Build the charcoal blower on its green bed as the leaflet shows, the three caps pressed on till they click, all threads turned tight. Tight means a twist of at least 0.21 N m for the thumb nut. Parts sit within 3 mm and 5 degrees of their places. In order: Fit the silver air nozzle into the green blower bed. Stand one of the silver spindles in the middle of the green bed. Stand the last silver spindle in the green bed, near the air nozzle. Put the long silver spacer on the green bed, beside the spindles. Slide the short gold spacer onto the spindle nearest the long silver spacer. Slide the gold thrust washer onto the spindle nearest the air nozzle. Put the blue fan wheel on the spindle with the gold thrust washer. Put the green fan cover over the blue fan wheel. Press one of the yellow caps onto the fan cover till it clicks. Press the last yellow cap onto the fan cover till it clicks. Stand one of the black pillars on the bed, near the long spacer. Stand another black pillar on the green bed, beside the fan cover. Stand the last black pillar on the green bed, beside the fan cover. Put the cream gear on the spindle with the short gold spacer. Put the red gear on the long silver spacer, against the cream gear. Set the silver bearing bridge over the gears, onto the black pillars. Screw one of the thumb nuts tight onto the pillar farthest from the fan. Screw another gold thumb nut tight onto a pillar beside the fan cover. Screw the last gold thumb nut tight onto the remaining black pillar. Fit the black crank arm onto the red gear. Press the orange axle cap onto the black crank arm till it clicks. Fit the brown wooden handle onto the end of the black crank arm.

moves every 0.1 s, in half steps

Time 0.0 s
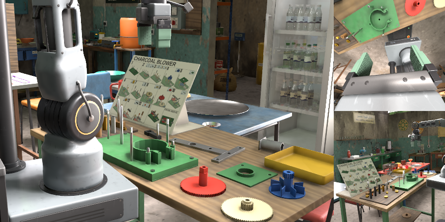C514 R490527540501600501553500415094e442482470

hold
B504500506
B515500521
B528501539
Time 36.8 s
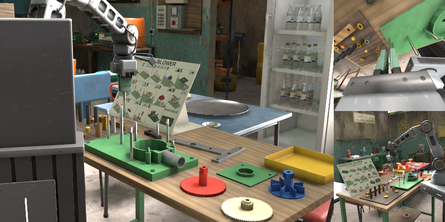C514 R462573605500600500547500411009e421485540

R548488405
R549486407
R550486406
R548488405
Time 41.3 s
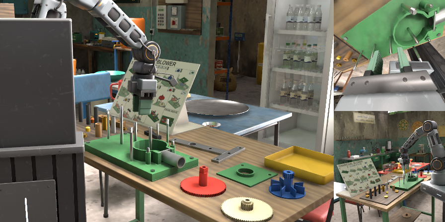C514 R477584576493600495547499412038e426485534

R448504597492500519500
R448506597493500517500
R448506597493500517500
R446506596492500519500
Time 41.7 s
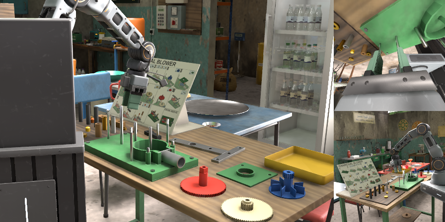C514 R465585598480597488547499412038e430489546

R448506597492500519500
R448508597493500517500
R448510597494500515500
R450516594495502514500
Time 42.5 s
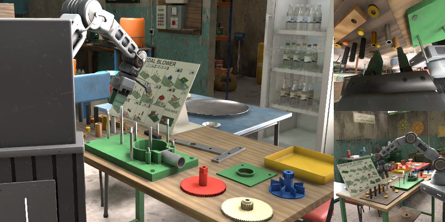C514 R448593629464591480547499412038e433506571

hold
R500502500
hold
hold
R501522498
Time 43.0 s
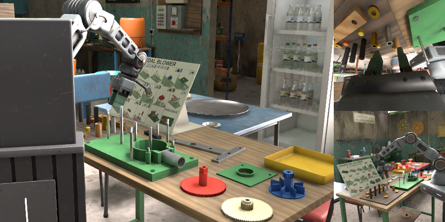C514 R448594629464591481546500411038e433506571

R504546498
R504560498
R501562498
R500550500
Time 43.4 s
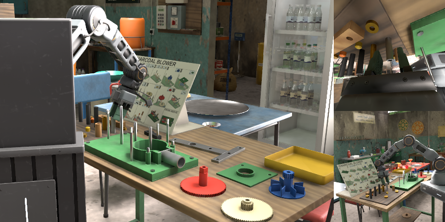C514 R448607628464591481546500411038e435511575

R500530500
R500512500
hold
hold
R500500500501500498495
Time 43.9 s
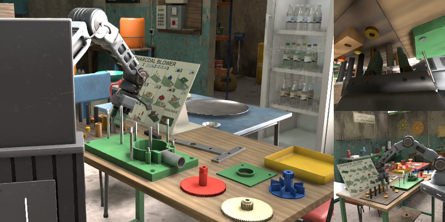C514 R448609628464591481546500411038e436513576

hold
hold
hold
hold
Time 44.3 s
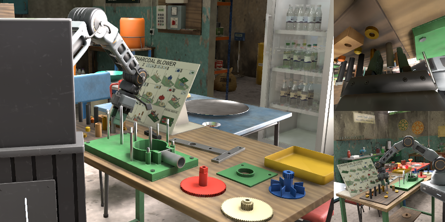C514 R448609628465592481546500411033e436513576

R500500500500500500495
hold
R500500500500500500495
hold
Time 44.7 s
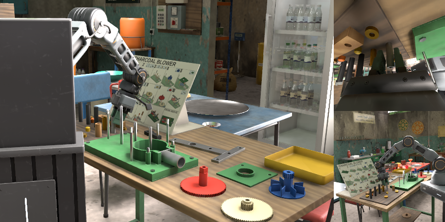C514 R448609628465592481546500411023e436513576

R500500500500500500495
hold
R500500500500500500495
hold
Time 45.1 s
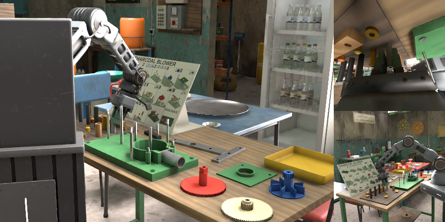C514 R448609628465592481546500411017e436513576

hold
hold
R500500500500500500495
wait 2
R500482500
R501464498
R501450491
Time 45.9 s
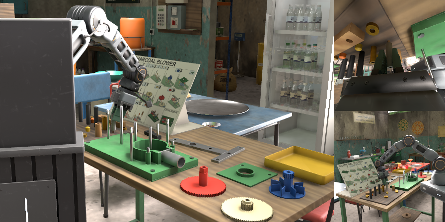C514 R448605628465592481546500411016e435511575

R505440482
R513432460
R518430442
R520432431
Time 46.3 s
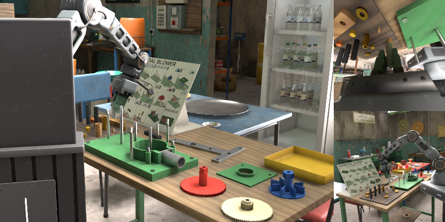C514 R451591620465592482546500411016e433501565

R523436428
R522440425
R523442424
R524442422
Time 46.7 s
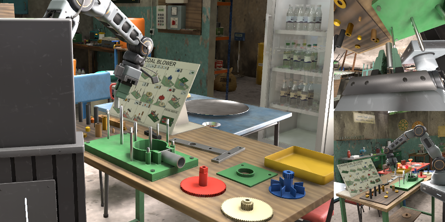C514 R456577604465592482546500411016e430492551

R524444422
R523452424
R521464430
R514490454
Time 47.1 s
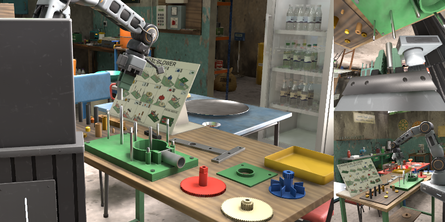C514 R461567587465592482546500411016e426486539

R506512480
R502514497
R500506500
R500502500
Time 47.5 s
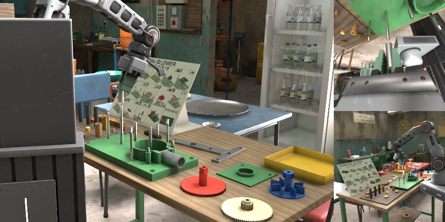C514 R462569585465592481547500412016e426486539

hold
hold
hold
R500504500
R500510500
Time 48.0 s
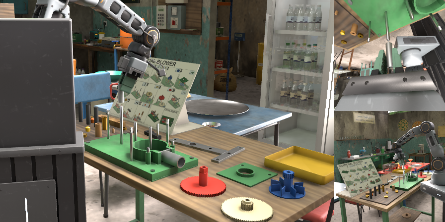C514 R462569585465592481547500412016e427486539

R500514500
R502518501
R500520500
R500522500
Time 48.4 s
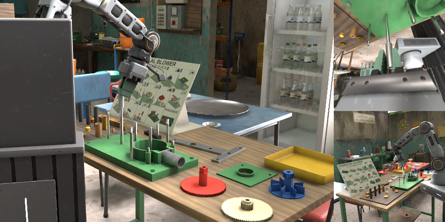C514 R462574585465592481547500411016e428487540

R499538502
R500556500
R502564501
R502566501
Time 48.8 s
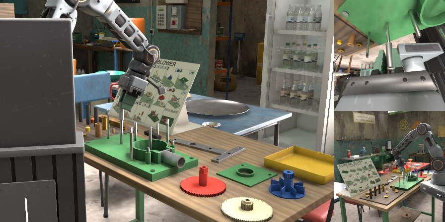C514 R462586585464591481547500412016e432489544

R500570500
R500568500
R502564501
R502558501
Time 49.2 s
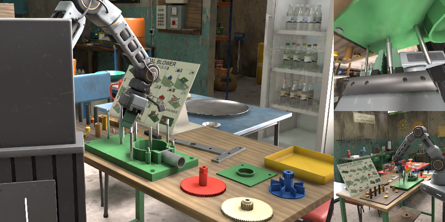C514 R462601585464591481547500412016e438494551

R502542501
R502522501
R500508500
hold
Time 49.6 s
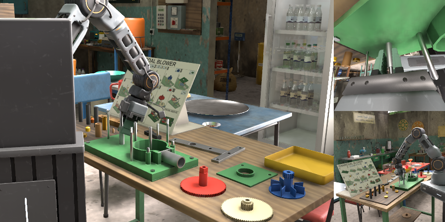C514 R462606585465592481547500412016e440497553

hold
R500500500500500500510
hold
hold
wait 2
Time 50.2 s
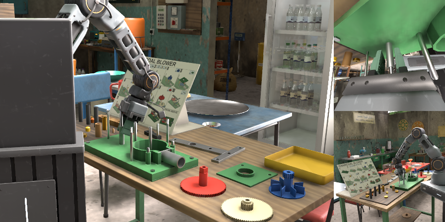C514 R462606585465592481547500412026e440497553

hold
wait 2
R500482500
R500462500
R500450500
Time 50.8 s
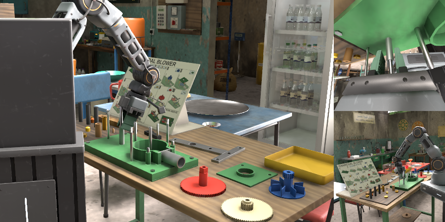C514 R462600585465592481547500412026e439495551

R500446500
R500438500
R499430502500500500512
R494418508
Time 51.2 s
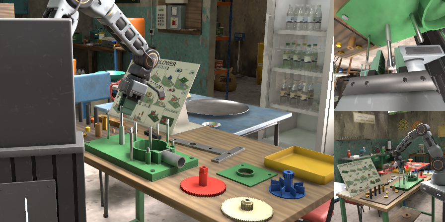C514 R462585585465592481547500411026e433490545

R489416519501498498500
R473452550503496492500
R460494579507494486500
R455520593510492482500
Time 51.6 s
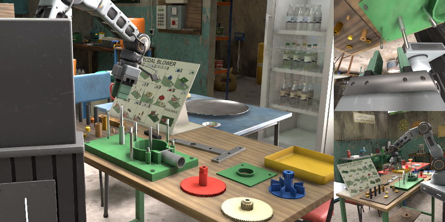C514 R456577598473595484550499413038e427488544

R455530593511490481500
R455536593514490480500
R457536594515490481500
R457538592514490480500
